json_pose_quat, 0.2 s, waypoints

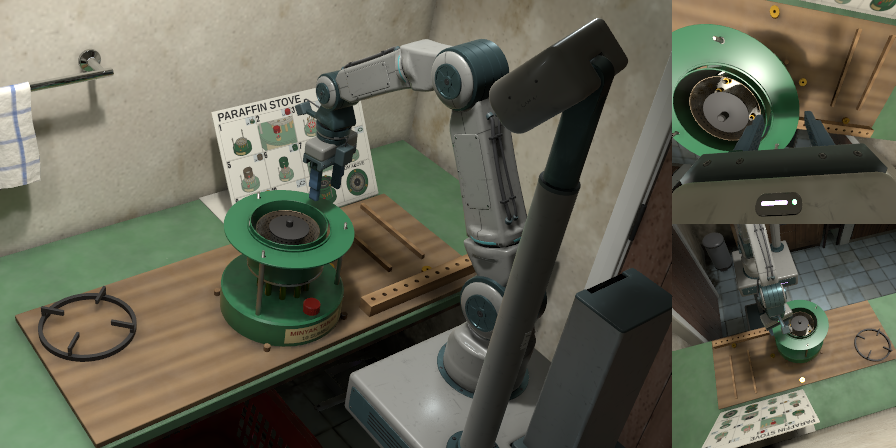R 534 28 271, 0 0 -100, 25 -97 -1, 58. Base. Camera -630 977 1253, 62 -53 -58, -58 -81 12
{"arm": {"position": [0.534, 0.028, 0.271], "rotation": [0.003, -0.992, -0.129, 0.001], "gripper": 0.058}, "base": [0.000, 0.000, 0.000]}

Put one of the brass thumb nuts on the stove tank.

{"arm": {"position": [0.530, 0.013, 0.312], "rotation": [0.005, -0.993, -0.117, 0.021]}}
